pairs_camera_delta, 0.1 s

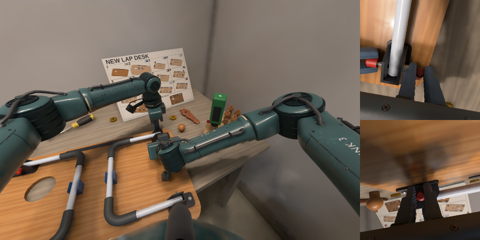R -76 89 564, -27 -4 96, -95 20 -26, 13. L -103 33 616, 1 77 64, -32 -60 73, 14. Base. Head 0 40. Camera 462, 0 -77 -64

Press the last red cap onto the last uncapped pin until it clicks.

R: position x=-2 y=-5 z=+5 rotation rx=+0.2 ry=+0.0 rz=+0.1 grip=-13 | L: position x=+1 y=+1 z=-1 rotation rx=-0.4 ry=+0.1 rz=+0.0 grip=-14 | base forward=+0 left=+0 turn_left=+0.0
